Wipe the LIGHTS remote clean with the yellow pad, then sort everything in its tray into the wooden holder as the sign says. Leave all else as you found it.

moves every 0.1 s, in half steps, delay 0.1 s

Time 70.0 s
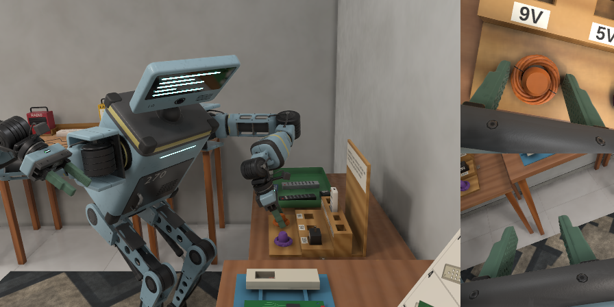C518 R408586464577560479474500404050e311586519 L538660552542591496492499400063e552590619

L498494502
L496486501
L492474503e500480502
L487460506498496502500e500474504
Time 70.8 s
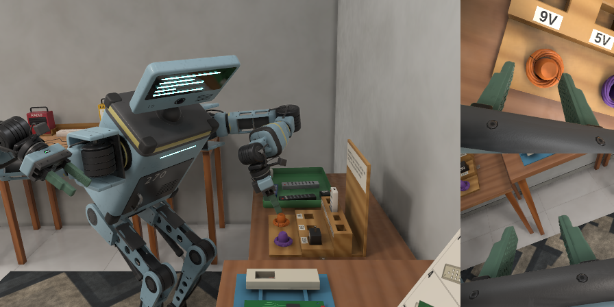C518 R408586464577560479474500404050e311586519 L534647560535593494511489401054e554584629

L504488583475434527500
L507494592476428529500
L507494592478426532500e477510636
L507494592480426532500e465506641
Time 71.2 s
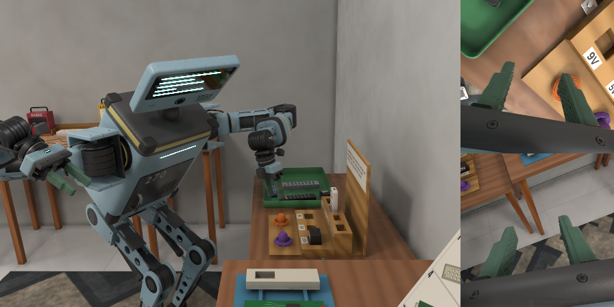C518 R408586464577560479474500403050e311586519 L536645580518598490563481425054e552587658

L507494594484424532500e451508633
L507494594490424535500e441508622
L507492592492424535500
L509494592496424536500
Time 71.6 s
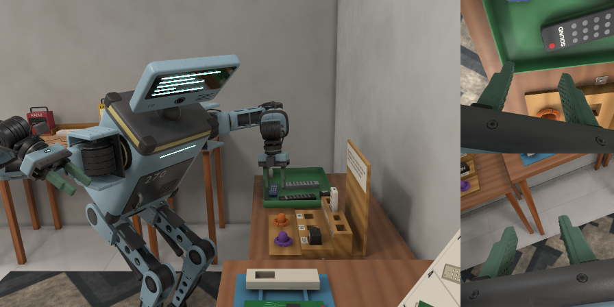C518 R408586464577560479474500404050e311586519 L537643600499599485597497475054e539589686

L509494592499426538500
L509490592503426539500e424508575
L507492594507426539500e430510564
L507492592511426540500e435510552
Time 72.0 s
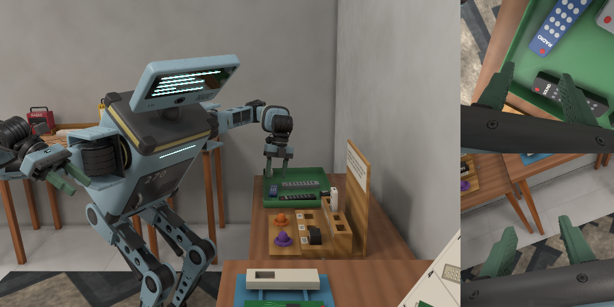C518 R408586465577561479474500404050e311586519 L539642621480596480591525532054e521590704

L509494592515428540500
L509500592517430540500
L507506592521430543500
L507508590525432543500
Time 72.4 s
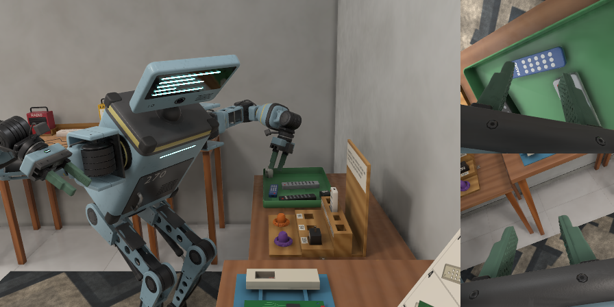C518 R408586465577560479474500404050e311586519 L541641642462589476548542577054e509590712

L509512590529436544500e478498511
L509514592533438544500e483498508
L509514590535440543500e496492501
L510512586535444543500e500492500
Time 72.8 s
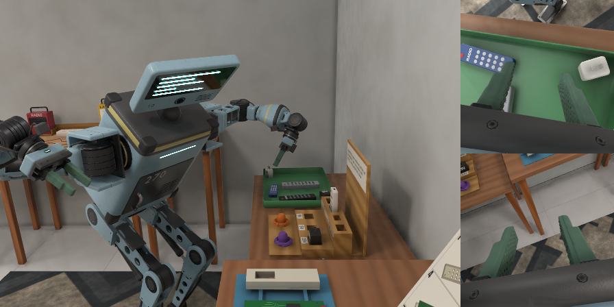C518 R408586465577561479474500404050e311587518 L543644662446579473492527596054e505589713

L509510576534452538500e506490497
L506510563530460532500e513492494
L505506543521474523500e509496495
L502502518509490509500e504504499
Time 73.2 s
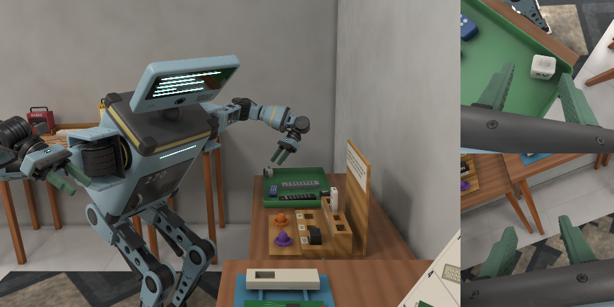C518 R408586464577560479474500404050e311586519 L545646676436570470458500591054e508588712

Le500502500
hold
hold
hold
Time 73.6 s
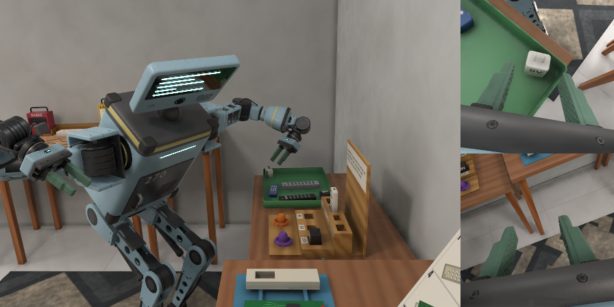C518 R408586464577560479474500404050e311586519 L545646676436571470458500591054e508588712

L500502500
L498504500500502500500
L494506499
L492508497500502500500
L486512496500502500500
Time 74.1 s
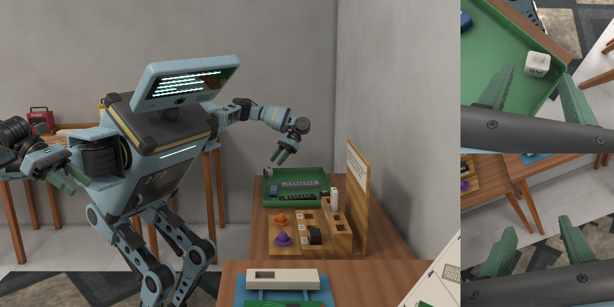C518 R408586464577560479474500404050e311586519 L544647676435571471459500591054e507588712

L483518494
L477524489
L475526489
L475526489
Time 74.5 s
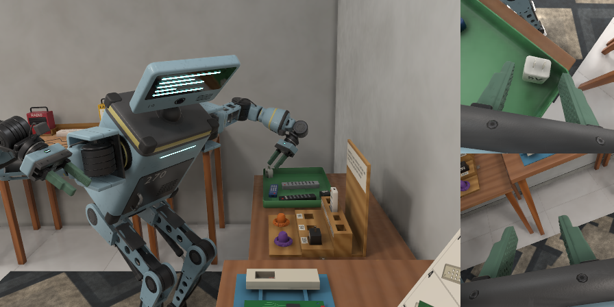C518 R408586465577560479474500404050e311586519 L539652674435571472460500592054e505588713

L479522491
L489512495
hold
hold
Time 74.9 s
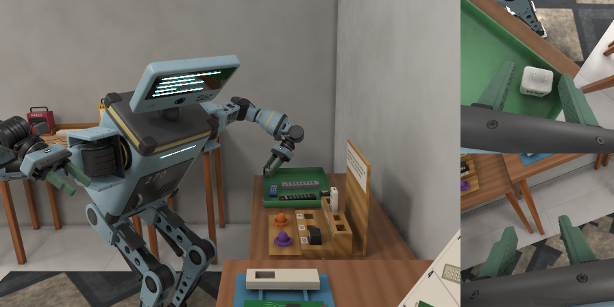C518 R408586465577560479474500404050e311586519 L536655673435571472460500592054e504587714

L502500500500500500468
hold
L500500500
hold
